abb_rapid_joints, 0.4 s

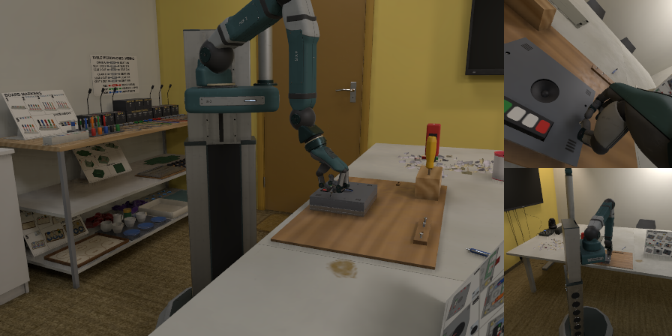R joints -48 55 125 -32 -3, 345 330 64, -3 -8 -100, 64 77 -8, 0, tips 17 35 107, 19 54 108, 7 44 67. Torso joints 737. Base. Camera 1514 38 416, -97 5 -22, 5 100 -1
MoveAbsJ [-47.5,54.8,124.6,-31.8,-3.3], vmax, fine, tool0;
g_MoveTo 0.0;
Set_thumb [17.3,34.6,106.7];
Set_index [18.8,53.6,108.3];
Set_middle [6.5,43.5,67.2];
Set_torso [737.1];
Set_base [0.0,0.0,0.0];

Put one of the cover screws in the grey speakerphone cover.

MoveAbsJ [-47.6,55.9,124.1,-32.4,-3.3], vmax, fine, tool0;
g_MoveTo 0.3;
Set_thumb [17.5,37.7,105.4];
Set_index [19.8,50.8,106.0];
Set_middle [6.5,44.0,66.9];
